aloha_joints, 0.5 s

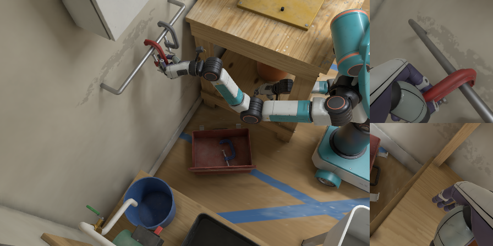R joints 22 1 -33 106 -22 -70 34, 520 -1 294, 0 0 -100, 100 0 0, 93, tips 15 -10 122, 21 103 119, 4 105 123, -13 105 119, -28 101 98. L joints 95 18 5 86 0 -69 89, 848 383 967, 94 -32 -10, -32 -95 1, 0, tips 16 -45 119, 23 -53 121, 5 -45 119, -8 -31 75, -17 -32 67. Torso joints 13. Camera 235 950 2009, 32 -31 -89, -85 -52 -12
[1.655, 0.306, 0.086, 1.492, -0.005, -1.202, 1.556, 0.00, 0.016, -0.045, 0.119, 0.023, -0.053, 0.121, 0.005, -0.045, 0.119, -0.008, -0.031, 0.075, -0.017, -0.032, 0.067, 0.379, 0.016, -0.570, 1.855, -0.389, -1.214, 0.591, 1.00, 0.015, -0.010, 0.122, 0.021, 0.103, 0.119, 0.004, 0.105, 0.123, -0.013, 0.105, 0.119, -0.028, 0.101, 0.098, 0.013]

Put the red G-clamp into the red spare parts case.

[1.768, 0.333, 0.053, 1.492, 0.014, -1.369, 1.535, 0.00, 0.023, -0.083, 0.092, 0.018, -0.031, 0.109, 0.004, -0.030, 0.109, -0.008, -0.029, 0.067, -0.016, -0.031, 0.060, 0.379, 0.016, -0.570, 1.858, -0.390, -1.216, 0.590, 1.00, 0.015, -0.010, 0.122, 0.021, 0.103, 0.119, 0.004, 0.105, 0.123, -0.013, 0.105, 0.119, -0.028, 0.101, 0.098, 0.012]
